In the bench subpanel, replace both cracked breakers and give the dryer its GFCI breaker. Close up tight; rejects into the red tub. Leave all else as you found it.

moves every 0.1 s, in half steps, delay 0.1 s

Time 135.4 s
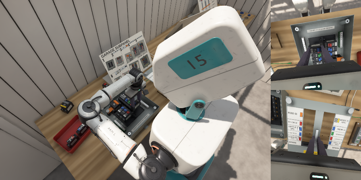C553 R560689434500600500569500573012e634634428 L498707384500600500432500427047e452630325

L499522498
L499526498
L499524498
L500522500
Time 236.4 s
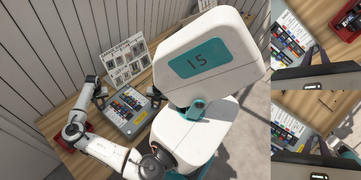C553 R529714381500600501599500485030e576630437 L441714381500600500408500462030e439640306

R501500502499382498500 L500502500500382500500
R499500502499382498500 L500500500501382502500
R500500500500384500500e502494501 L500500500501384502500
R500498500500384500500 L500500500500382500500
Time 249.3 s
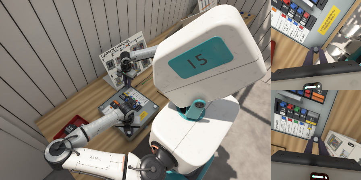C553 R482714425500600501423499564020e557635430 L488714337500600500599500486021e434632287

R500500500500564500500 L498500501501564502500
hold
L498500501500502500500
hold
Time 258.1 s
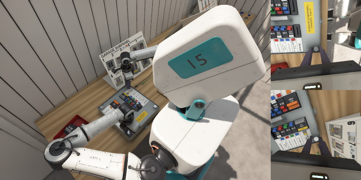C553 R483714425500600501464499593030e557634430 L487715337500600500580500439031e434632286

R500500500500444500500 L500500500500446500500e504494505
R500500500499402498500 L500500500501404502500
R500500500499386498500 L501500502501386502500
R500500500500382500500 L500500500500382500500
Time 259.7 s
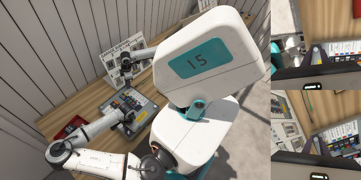C553 R483714425500600500540500408030e557637431 L487714337500600500417500556031e434634286

R500500500499382498500 L500500500500382500500e500498500
R500500500499382498500 L500500500501382502500
R500500500500382500500 L500500500501382502500
R500502500500382500500 L500500500500384500500
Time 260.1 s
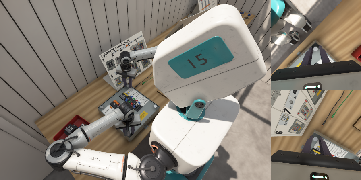C553 R483714425500600500593500464030e557638431 L487714337500600499402500481031e433635286

R500500500500382500500 L500498500500382500500
R500500500500382500500 L500500500501382502500e501502502
R501500502500382500500 L500500500501382502500
R501500502500382500500 L500500500501382502500
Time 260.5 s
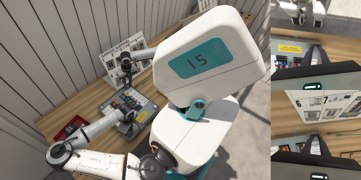C553 R483714425500600500580500560030e557639431 L487714337500600500463500407031e433637286

R500498500500382500500 L500500500500382500500e500500500
R500500500501394498500 L500500500500394500500
R500500500502436499500 L500500500500436500500
hold
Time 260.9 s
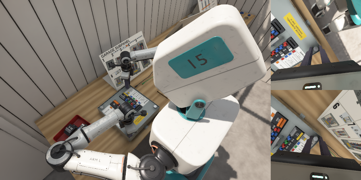C553 R483714426500600500518500598030e557639431 L487714337500600500537500407031e433637286

R500500500500498500500
hold
hold
R500500500500500500486 L500500500500500500485
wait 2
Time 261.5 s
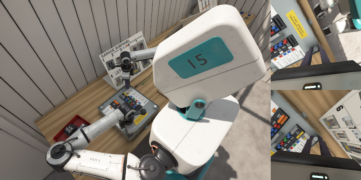C553 R483714425500600500509500600030e557639431 L487714337500600500545500411031e433637286

hold
hold
hold
hold
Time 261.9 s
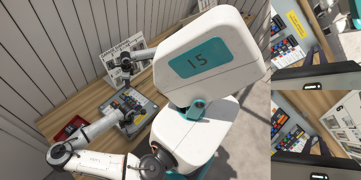C553 R483714425500600500509500600030e557639431 L487714337500600499545499411021e433637286

L500500500500500500494
hold
hold
R501500502500512500495 L500500500500512500500
R501500502500556500500 L500500500500554500500
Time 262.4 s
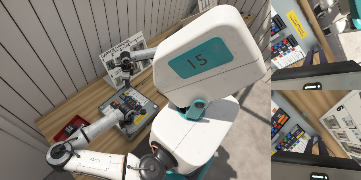C553 R483714425500600500508500600021e557639431 L487714337500600499545500411021e433637286

R501500502500598500500e498494501 L500500500500596500500
R501500502500614500500 L500500500500614500500
R501500502500618500500 L500500500500618500500
R501500502500620500500 L500500500500618500500e499494498
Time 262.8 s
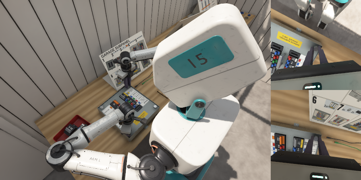C553 R483714425500600500572500569020e557639431 L487714337500600500475500403021e433637286

R501500504500620500500e500496500 L500500500500618500500
R501500504500620500500 L499500498500618500500
R503500503502620499500 L499500498498618499500
R503500503502620499500 L499500498498618499500
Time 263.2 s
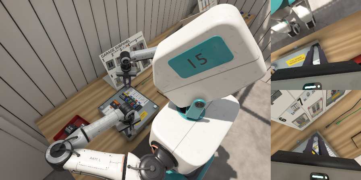C553 R482714425500600499600500498020e557638431 L487714337500600500414500449021e433636286

R503500503502620499500 L499500498500618500500e502492501
R503500503500620500500e500492500 L498500499500618500500
R503500503500620500500 L498500499498618501500
R505500503502620499500 L498500499498618501500
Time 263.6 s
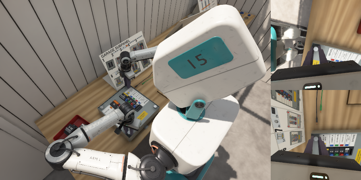C553 R482714425500600500561500420020e557638431 L488714337500600500407500536021e434634286

R505502503501618498500 L498500499498618501500
R505502503499618498500 L498500499498618501500
R504502501499620498500 L496500499498618501500e500492500
R504502501501620498500 L496500499498618501500
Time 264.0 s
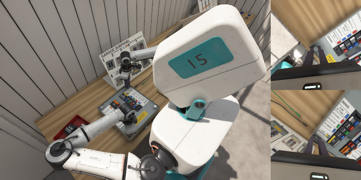C553 R482714425499600500476500403020e557637431 L488714337500600500470500595021e434634287

R504502501501620498500 L496500499498618501500
R504502501499620498500 L496500501498618501500e501494504
R504502501500618500500 L496500501498618501500
R502502501500618500500e498488499 L496500501500618500500
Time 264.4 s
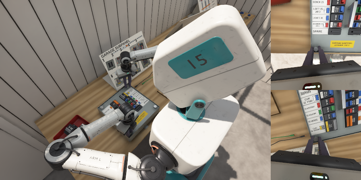C553 R482714425499600500405499469020e557637431 L488714337500600500565500576021e434633286

R502502501499620498500 L496500501500618500500
R502502501499620498500 L496500501501618502500e501492502
R502502501499620498500 L498500501500616500500
R502502501499620498500 L498500501500616500500
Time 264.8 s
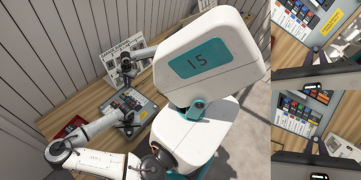C553 R482714425499600500416500555020e557635431 L488714337500600500600500497021e434632287

R502502501499608498500 L498500501500608500500e500494500
R502502501502564499500 L498500501500564500500
R502500501502522499500 L498500501500520500500
hold
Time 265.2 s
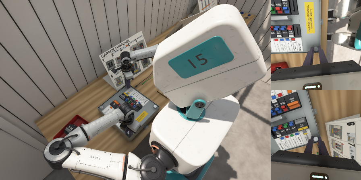C553 R482714425500600500462500593020e557634430 L487714337500600500580500440021e434631287

hold
R502500501499500498510 L498500501500500500510
hold
hold
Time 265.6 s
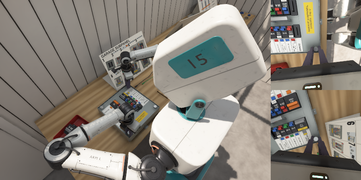C553 R482714425500600500464500593020e557634430 L487714337500600500579500439021e434631287

hold
R499500498500488500500 L501500502500488500500
R498500499500446500500 L502500501500444500500
R499500498500404500500 L502500499500402500500
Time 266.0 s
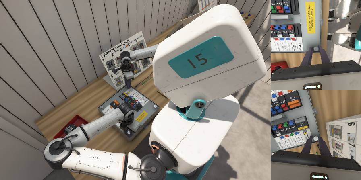C553 R483714425500600500456500590030e557634430 L487714337500600500585500447031e434631287

R500500500500386500500 L500500500500386500500e499500498
R500500500500382500500 L500500500501382502500
R500500500500382500500 L500500500501382502500
R500500500500382500500 L500500500500382500500
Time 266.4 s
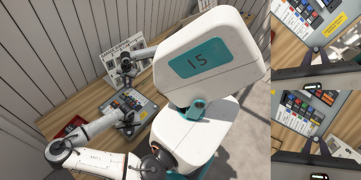C553 R483714425500600500403500525030e557635431 L487714337499600500596501530031e434632287

R500500500500382500500 L500500500500382500500e497500497
R500500500500382500500 L500500500500382500500
R500500500500382500500 L500500500502382499500
R500500500500382500500 L500500500502382499500e501502498
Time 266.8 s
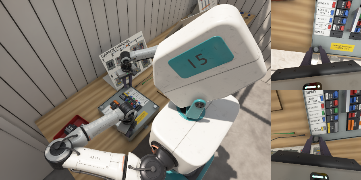C553 R483714425500600500420500440030e557636431 L487714337500600499537501593031e434633287

R500500500500382500500 L500500500500382500500
R500500500500382500500 L500500500500382500500
R500500500500382500500 L500500500500382500500
R500500500500382500500 L500500500501382502500e501500504
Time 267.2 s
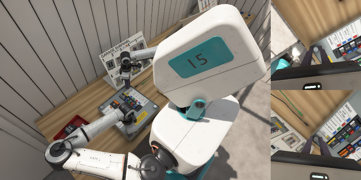C553 R483714425500600500497500400030e557637431 L487714337500600500450501587031e433634286

R500500500500382500500 L500500500501382502500
R500500500500382500500 L500498500500382500500
R500500500500382500500e500494500 L500500500500382500500
R500500500500382500500 L500500500501382502500
